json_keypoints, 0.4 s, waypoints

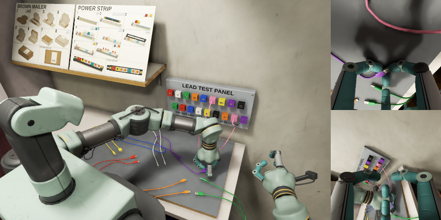R 563 -318 205, 90 42 -12, -11 -6 -99, 26, tips 0 -21 132, 18 11 133, -18 10 133. L 557 -92 14, 0 0 -100, 90 -45 0, 16, tips 0 15 132, 14 -8 132, -14 -8 132. Base. Camera -73 -357 799, 66 50 -56, 57 -82 -6
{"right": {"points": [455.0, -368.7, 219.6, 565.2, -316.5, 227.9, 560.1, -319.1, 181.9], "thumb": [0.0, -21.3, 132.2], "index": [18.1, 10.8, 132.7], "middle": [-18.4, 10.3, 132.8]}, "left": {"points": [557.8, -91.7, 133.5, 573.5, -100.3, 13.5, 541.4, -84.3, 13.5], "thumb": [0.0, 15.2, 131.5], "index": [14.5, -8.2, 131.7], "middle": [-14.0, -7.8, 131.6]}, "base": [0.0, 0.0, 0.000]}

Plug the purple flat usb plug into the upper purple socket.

{"right": {"points": [426.2, -274.4, 200.0, 529.2, -209.5, 210.3, 525.2, -212.1, 164.6], "thumb": [0.0, -21.4, 132.2], "index": [18.2, 10.9, 132.6], "middle": [-18.5, 10.3, 132.7]}, "left": {"points": [534.8, -40.9, 209.0, 541.7, -41.8, 88.7, 520.5, -42.0, 89.4], "thumb": [0.0, 14.0, 130.8], "index": [10.6, -6.5, 129.8], "middle": [-10.3, -6.1, 129.9]}, "base": [0.2, 0.0, 0.000]}
